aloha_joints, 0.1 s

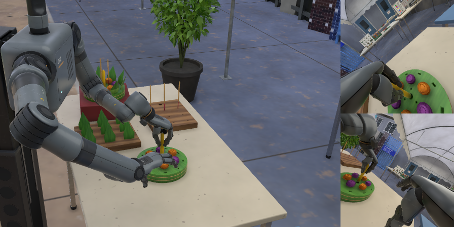R joints 50 85 -89 109 -125 -18 -156, 471 -165 172, 29 41 -87, 66 57 49, 96, tips 17 -13 122, 29 106 123, 6 107 125, -18 107 121. L joints 9 27 -50 114 -13 -90 75, 473 104 127, -1 2 -100, -94 -35 0, 6, tips 17 -34 123, 24 -55 124, 6 -57 124, -14 -43 56. Torso joints 768. Base. Camera 547 -1357 1038, -3 88 -47, 100 5 3
[0.157, 0.464, -0.877, 1.984, -0.220, -1.563, 1.312, 0.07, 0.017, -0.034, 0.123, 0.024, -0.055, 0.124, 0.006, -0.057, 0.124, -0.014, -0.043, 0.056, 0.869, 1.487, -1.551, 1.906, -2.180, -0.310, -2.720, 1.00, 0.017, -0.013, 0.122, 0.029, 0.106, 0.123, 0.006, 0.107, 0.125, -0.018, 0.107, 0.121, 0.768, 0.000, 0.000, 0.000]

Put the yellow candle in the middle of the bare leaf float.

[0.156, 0.464, -0.877, 1.981, -0.220, -1.560, 1.313, 0.00, 0.018, -0.048, 0.118, 0.024, -0.050, 0.122, 0.006, -0.046, 0.119, -0.013, -0.043, 0.056, 0.869, 1.486, -1.551, 1.906, -2.180, -0.309, -2.721, 1.00, 0.017, -0.013, 0.122, 0.029, 0.106, 0.124, 0.006, 0.107, 0.125, -0.018, 0.107, 0.121, 0.768, 0.000, 0.000, 0.000]
